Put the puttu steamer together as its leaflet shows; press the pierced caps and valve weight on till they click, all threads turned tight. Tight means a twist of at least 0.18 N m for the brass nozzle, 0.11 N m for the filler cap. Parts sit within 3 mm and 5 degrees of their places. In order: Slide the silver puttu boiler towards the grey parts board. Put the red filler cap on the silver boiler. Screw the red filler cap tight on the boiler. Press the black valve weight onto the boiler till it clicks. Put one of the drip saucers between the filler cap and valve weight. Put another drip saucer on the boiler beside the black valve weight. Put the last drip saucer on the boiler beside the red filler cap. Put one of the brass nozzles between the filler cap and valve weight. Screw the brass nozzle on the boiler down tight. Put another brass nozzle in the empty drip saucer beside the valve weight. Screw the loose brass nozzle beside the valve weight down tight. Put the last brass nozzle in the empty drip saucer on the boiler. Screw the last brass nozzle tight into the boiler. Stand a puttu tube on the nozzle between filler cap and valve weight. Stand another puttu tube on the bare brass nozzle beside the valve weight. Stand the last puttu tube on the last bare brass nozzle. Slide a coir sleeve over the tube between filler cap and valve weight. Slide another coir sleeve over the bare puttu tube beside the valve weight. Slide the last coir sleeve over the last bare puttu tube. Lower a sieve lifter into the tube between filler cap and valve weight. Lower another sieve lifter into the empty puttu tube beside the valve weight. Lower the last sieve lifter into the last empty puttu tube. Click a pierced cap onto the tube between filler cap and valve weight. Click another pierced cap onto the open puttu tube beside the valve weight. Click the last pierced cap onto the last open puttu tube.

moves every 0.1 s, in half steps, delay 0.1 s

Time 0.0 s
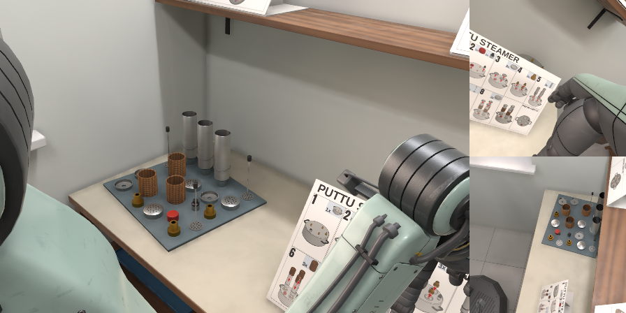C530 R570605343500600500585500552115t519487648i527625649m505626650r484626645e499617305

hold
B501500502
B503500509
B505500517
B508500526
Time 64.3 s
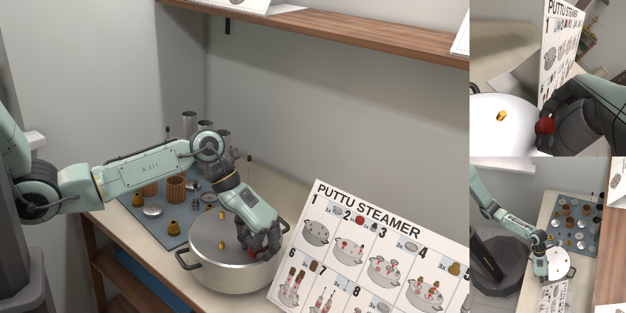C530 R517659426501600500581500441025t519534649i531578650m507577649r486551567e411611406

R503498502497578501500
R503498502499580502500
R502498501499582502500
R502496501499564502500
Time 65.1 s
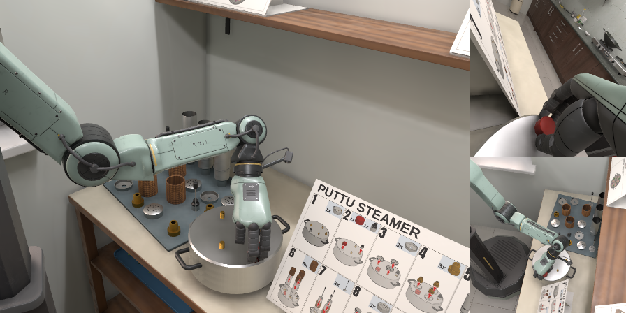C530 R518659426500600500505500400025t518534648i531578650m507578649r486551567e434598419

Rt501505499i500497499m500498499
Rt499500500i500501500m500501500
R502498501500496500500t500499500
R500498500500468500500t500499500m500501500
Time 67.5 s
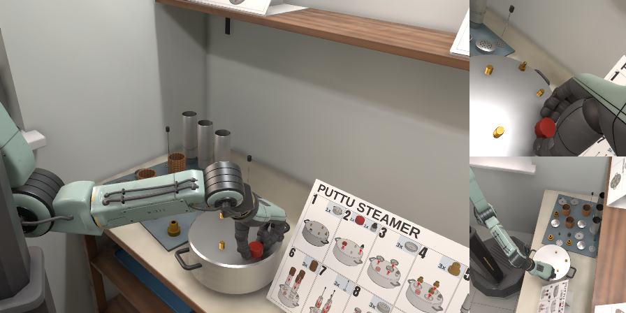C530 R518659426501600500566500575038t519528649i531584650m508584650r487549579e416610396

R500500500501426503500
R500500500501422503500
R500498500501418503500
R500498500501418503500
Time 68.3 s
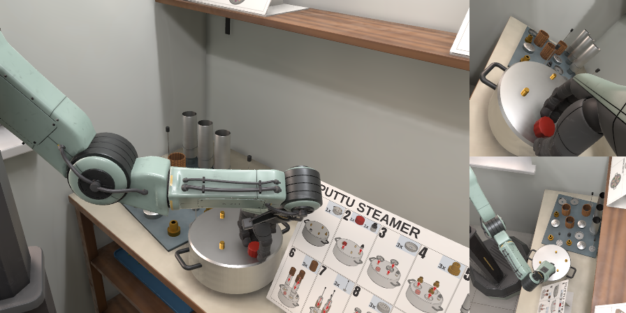C530 R518659426501600501456500590038t519528649i531584650m508584650r487549579e451590397

hold
hold
hold
R500500500500498500500t500504500i500495500m500497500
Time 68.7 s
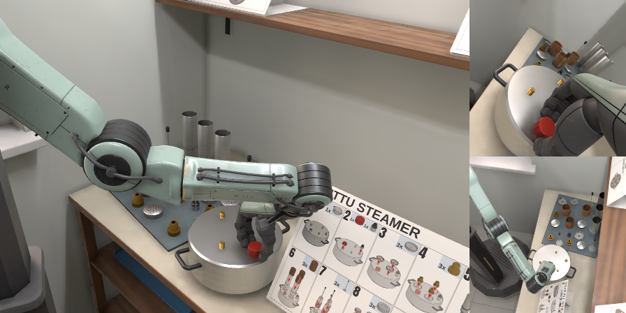C530 R518659426500600500445500584038t519528649i531584650m508584650r487549579e455586398

Rt500505500i500494500m500495500
Rt500505500i500494500
R500500500500506500500t500505500i500495500m500495500
R500500500500532500500t500503499i500497499m500499500
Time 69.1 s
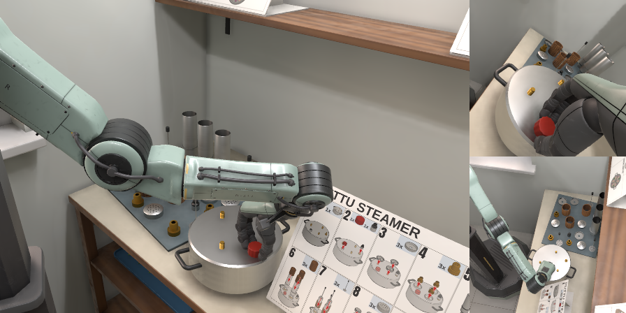C530 R518659426500600500445500583030t519531649i531579650m508580650r487549579e455586398

R498500499500558500500t501511497i499494498m500497498r500500498
R498500499500570500500t502518495i498490497m500494497r500500496
R498500499501578498500t503520494i498490497m499493497
R497500501499582497500t504520495i498489497m499492498r500500497
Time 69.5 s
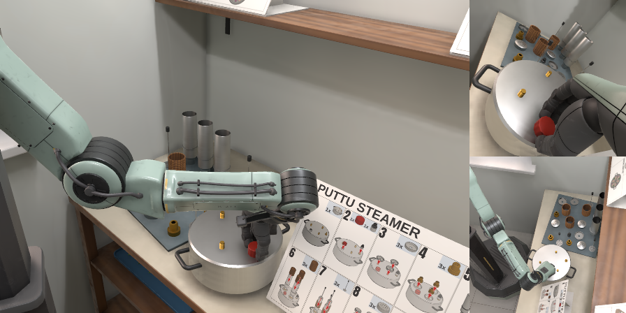C530 R518659426499600500479500598026t518533648i531578650m508578649r487549578e444595395

R497498501499582497500r500500497
R499498502501580498500i498488497m500493498r500500497
R499500502501576498500r500501497
R499500502501572498500r500501497
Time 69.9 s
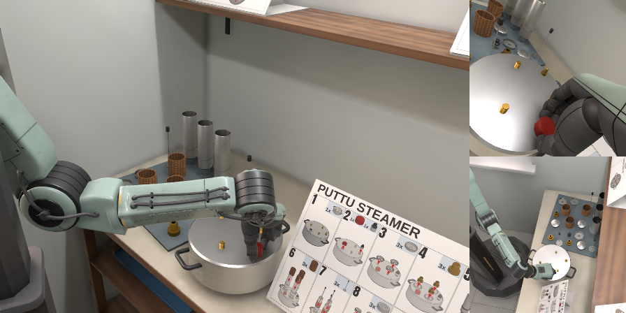C530 R518659425500600500540500592025t518533648i531578650m507577649r487549573e425606395

R499498502498566499500
R499498502498564499500r500501497
R498500503499562497500
R499498502499560497500
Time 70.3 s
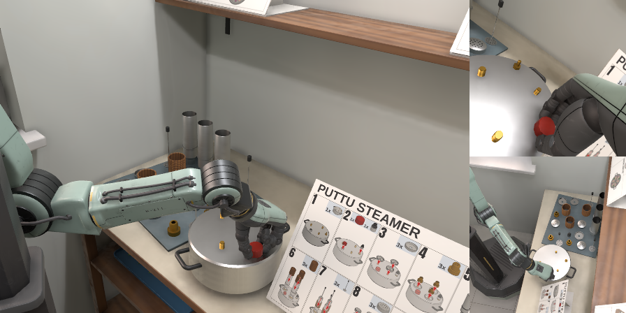C530 R518659425499600500580501560025t518533648i531578650m508577649r487550570e412611397

R499498502500558500500t506520494r500501498
R501500503500556500500
R501500503498556499500
R500498504498558499500
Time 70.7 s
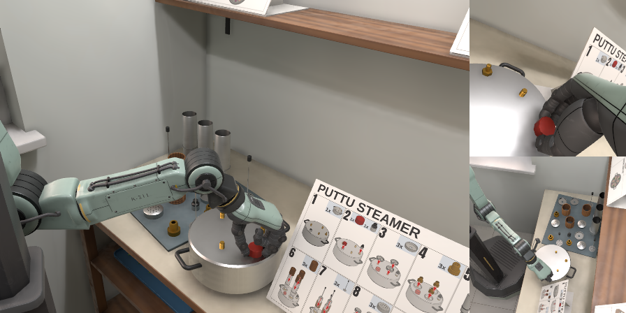C530 R518659425499600501598501519025t518533648i531578650m508577649r486551568e406613398

R500498504498558499500
R501500503498558499500
R501500503498560499500
R502498504499564502500
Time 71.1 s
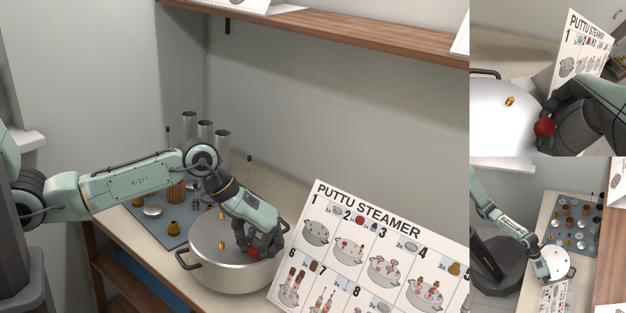C530 R518659425500600501598500481025t518533648i531578650m508577649r486551567e406613402

R502498504499566502500
R502500504497570501500
R502500504499574502500
R502500504499578502500
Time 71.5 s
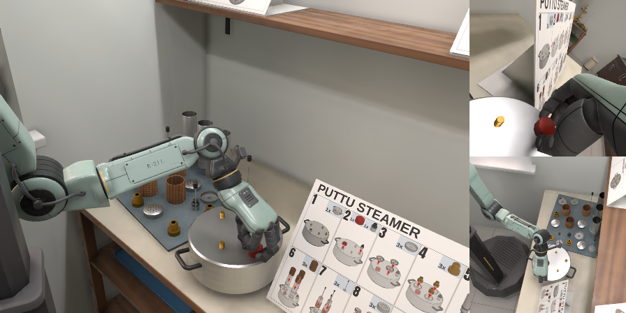C530 R517659426500600500573500431025t518533648i531578650m508577649r486551567e414610408

R502500504499580502500
R503500502499582502500
R503500502499566502500
R502498501499534502500
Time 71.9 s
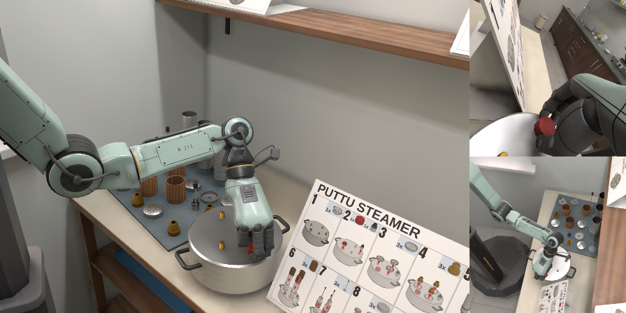C530 R518659426501600500520500402025t517533648i531578650m508577649r486551567e429601417

Rt508520494
hold
hold
Rt504511498i499493498m500496499
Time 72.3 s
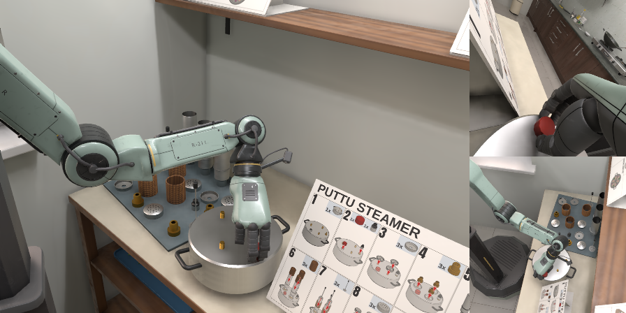C530 R517659426500600500505500400025t518534648i531578650m508577649r486551567e434598419

R503500502502498501500t499501500i500499500m500499500
Rt499500500i500501500m500501500
R502500501500496500500t499499500
R502500501500468500500i500501500m500501500
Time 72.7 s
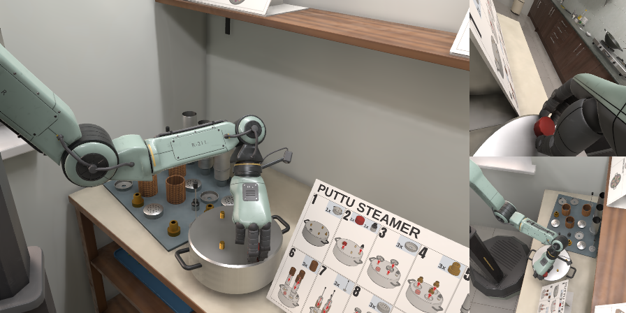C530 R518659426500600500506500400027t517532649i531579651m508578650r486551567e434598419

R502500501500434500500t500499500i500501500m500501500
R497500501500420500500t500496500i500505500m500504500
R496500500500420500500t501495499i500507499m500505499r500498505
R498500499500420500500t502496500i500504500m501505500r500497508
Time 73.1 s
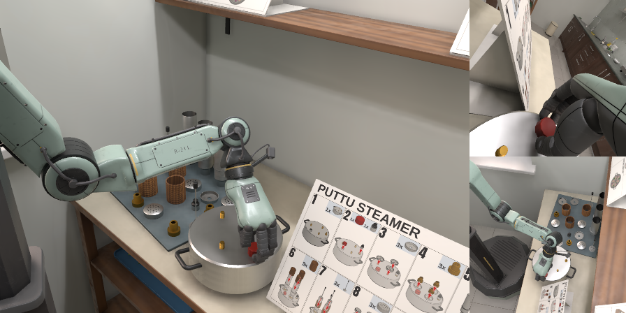C530 R518659426499600500545500411031t517531649i531581650m508581650r486551567e423605414

R501502498501424498500t502499500i500501500m501502500r500497508
R499502497501432498500r500499507
R498500499501434498500m500499500r500500505
R498500499501436498500t501501500
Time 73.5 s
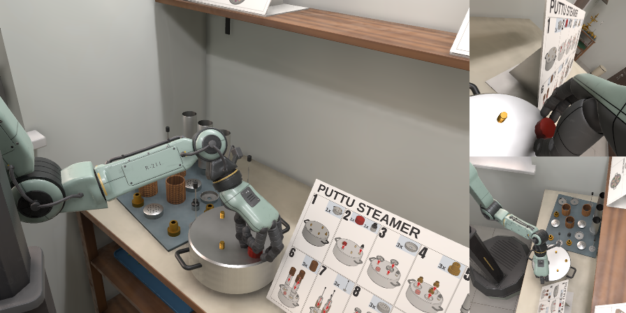C530 R518659426499600500587500450039t519527648i531585650m508585650r487548576e410611405

R498502499500440500500
R499502497500444500500
R501500498503444499500
R498502499502444501500
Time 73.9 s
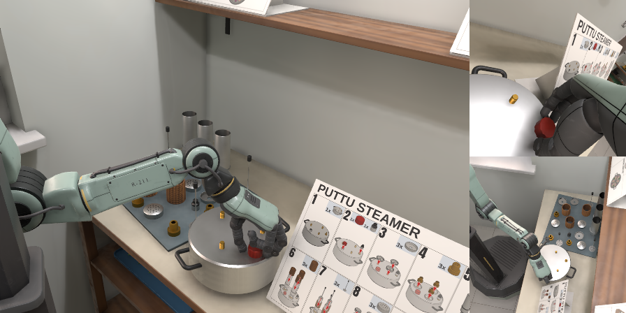C530 R518659426500600499600500495038t519528648i531584650m508584650r487548579e405613400

R498502499502444501500
R499500497502444501500
R499502497502442501500
R500502500502440501500
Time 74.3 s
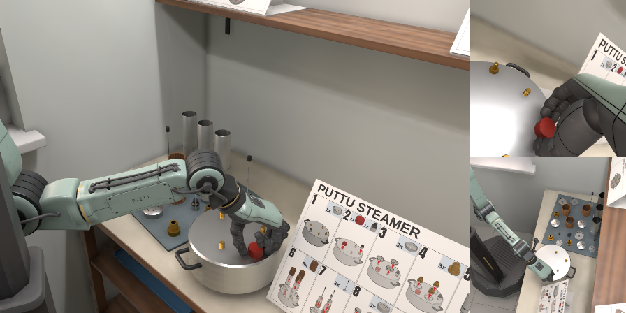C530 R518659426500600499593500538038t519528648i531584650m508584650r487548579e407612398

R500502500500440500500
R501500498500438500500
R500502500501434503500
R500502500501430503500
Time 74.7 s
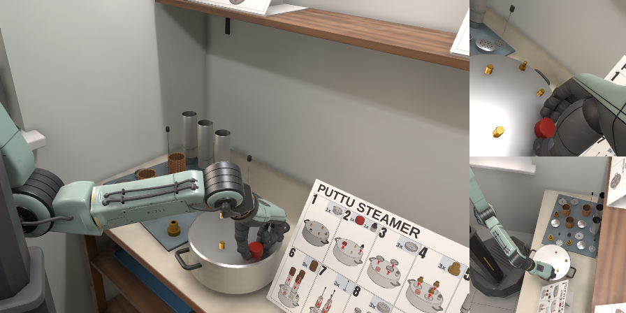C530 R518659426501600500565500576037t519528648i531584650m508584650r487548579e416610396

R501502498499426502500
R501502498499420502500
R498502499501422503500
R498500499501450503500
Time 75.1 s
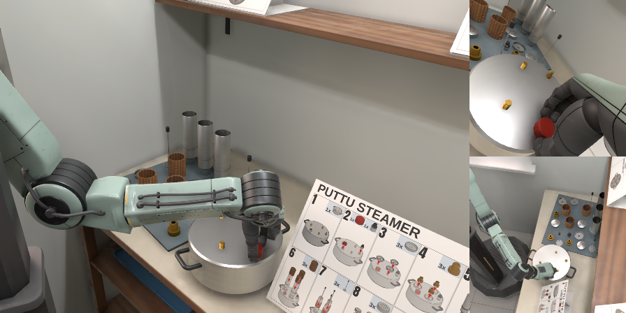C530 R518659426501600500513500599037t519528648i531584650m508584650r487548579e432603394

Ri500499499
hold
hold
R500500500498498499500m500499500
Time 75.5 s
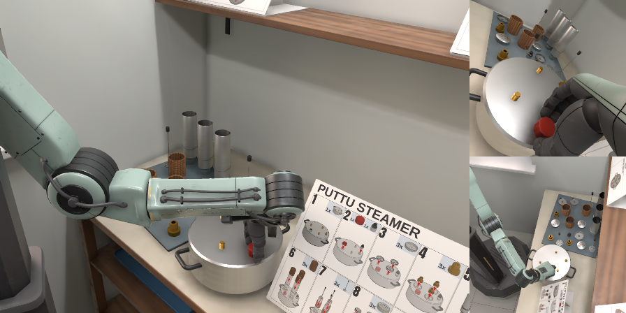C530 R518659426500600501491499600037t519528648i531584650m508584650r487548579e440598395

Rt500504500i500497501m500495500
hold
R500500500499508502500t500504500m500495500
R498502499500538500500t500499500i500494500m500496500
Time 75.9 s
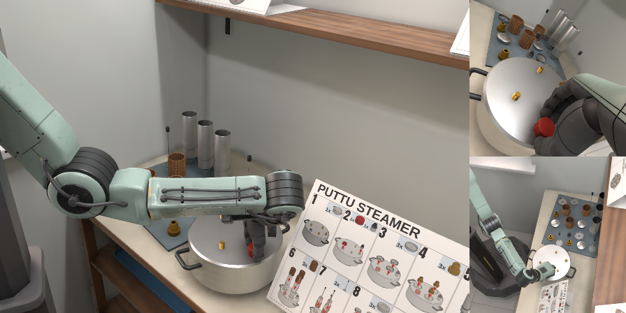C530 R518659426500600500490500600032t520530649i531582650m508581650r487548579e440598395

R498502499500568500500t500502500i500498500m500499500
R497502501500578500500t501509498i499497499m500498499r500500498
R500502500499576497500r500500496
R500502500499574497500t501511498i499496499m500495499
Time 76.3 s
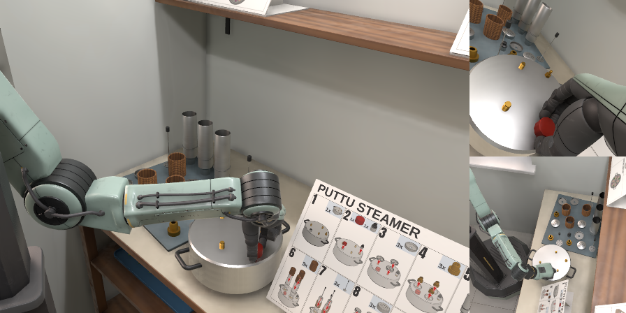C530 R518659426499600500532500595028t519531649i531578650m508579650r487548579e427605395

R500502500499570497500i500495499m500494498r500500496
R500502500498564499500t501511498i500494499r500500497
R499502502498562499500t502512498i499494499m499493498r500501497
R500502500499562497500t502514497i499493499r500501497
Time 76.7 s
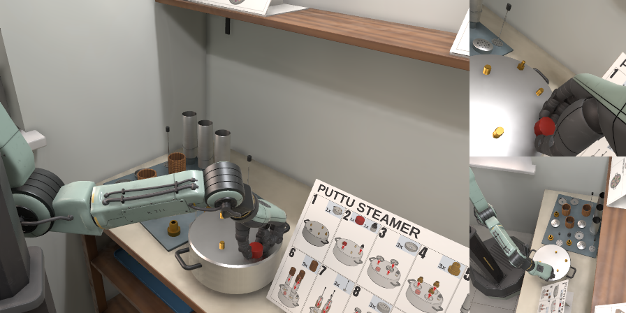C530 R518659426500600500572500569026t519533648i531578650m509578650r487548574e413611396

R500502500499558497500t502516496i499493498m499492497
R500502500498558499500t502517496i499492498m500492497r500501497
R500502500500558500500
R500502500498558499500t503518495i498491497m500491496r500501498
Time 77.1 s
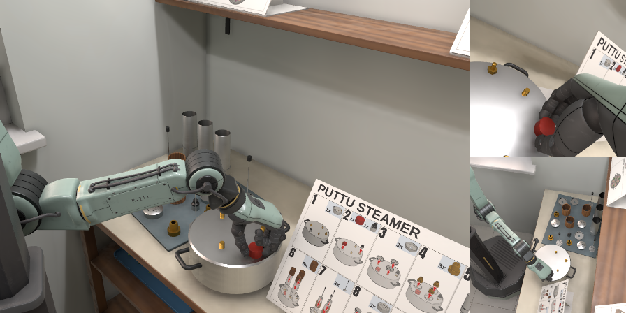C530 R518659426500600500597500525025t518533649i531577650m508577650r486550571e406613398

R499502502498556499500
R499502502498556499500r500501498
R500502500498558499500
R500502500498562499500
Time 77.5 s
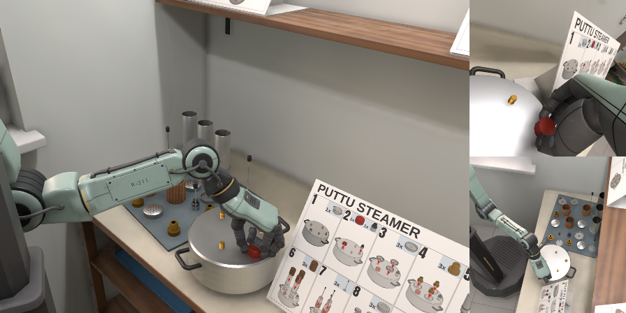C530 R518659426500600500599500487025t518533648i531577650m508578650r486551569e406613401

R500502500500566500500
R500502500500568500500
R500502500498572499500t507518496m499489497
R500502500498576499500
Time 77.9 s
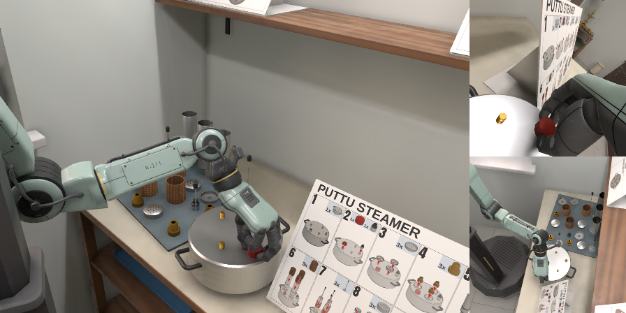C530 R518659426500600501578500437025t516534648i531577650m508578650r486551567e413610407

R500502500499580502500
R500502500499582502500t511518496i498492498m499489496
R501502503498580499500
R501502503500552500500t514517496m500492497
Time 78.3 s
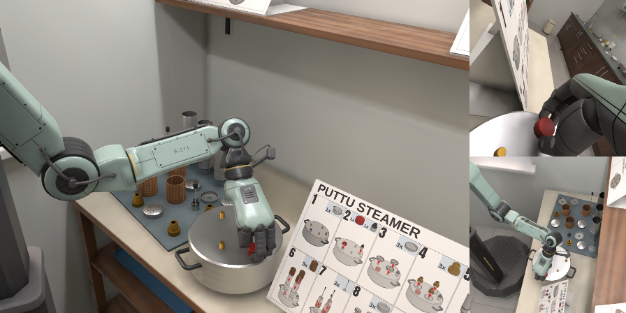C530 R518659426500600500528500404024t513534648i531576650m508577650r486551567e427603416

R505502503500518500500t515515497i498492498m500495498
R505502503500504500500t515512497i498493498m500496498
Rt514511498
R508502502t511508499i499495499m500498499
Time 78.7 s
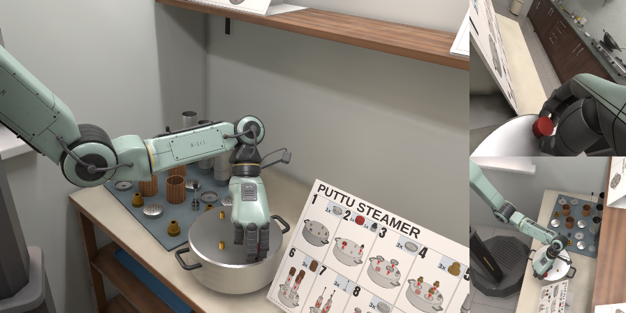C530 R517659426500600499506499400022t512535648i531578650m508575649r486551567e434599419

Rt504503500i500498500m500499500
R508502502502498501500t499500500i501500500m500501500
Rt500499500i500501500
R507500504500502500500m500501500
